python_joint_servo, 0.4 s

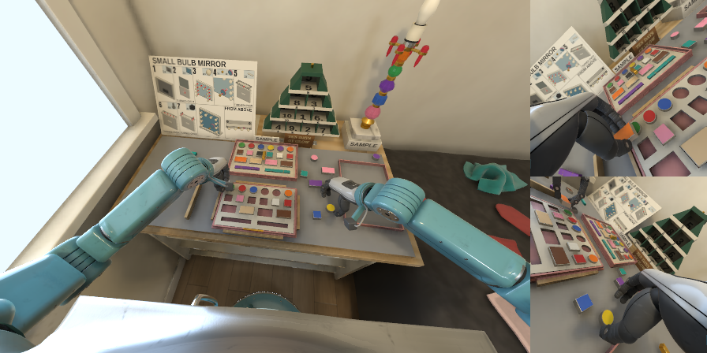R joints 28 48 -44 124 28 -66 34, 436 -179 817, 2 2 -100, 92 39 2, 54, tips 15 12 124, 21 81 125, 4 81 125. L joints 29 30 -38 119 15 -87 45, 473 163 830, -3 -3 -100, -100 2 3, 21, tips 14 -28 124, 21 -63 126, 4 -65 125. Torso joints 285. Base. Head 4 54. Camera 150 5 1331, 59 4 -81, 7 -100 0
right.servo_j([0.489, 0.840, -0.774, 2.170, 0.489, -1.149, 0.599])
right.gripper.move(0.054)
right.move_thumb(0.015, 0.012, 0.124)
right.move_index(0.021, 0.081, 0.125)
right.move_middle(0.004, 0.081, 0.125)
left.servo_j([0.513, 0.526, -0.656, 2.069, 0.269, -1.514, 0.779])
left.gripper.move(0.021)
left.move_thumb(0.014, -0.028, 0.124)
left.move_index(0.021, -0.063, 0.126)
left.move_middle(0.004, -0.065, 0.125)
torso.move(0.285)
base.move(0.000, 0.000, 0.000)
head.move(0.072, 0.942)

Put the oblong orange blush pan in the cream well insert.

right.servo_j([0.486, 0.835, -0.775, 2.171, 0.470, -1.163, 0.610])
left.servo_j([0.383, 0.525, -0.716, 2.234, 0.177, -1.578, 0.854])
left.gripper.move(0.007)
left.move_thumb(0.016, -0.043, 0.120)
left.move_index(0.020, -0.053, 0.123)
left.move_middle(0.004, -0.062, 0.124)
head.move(0.074, 0.941)
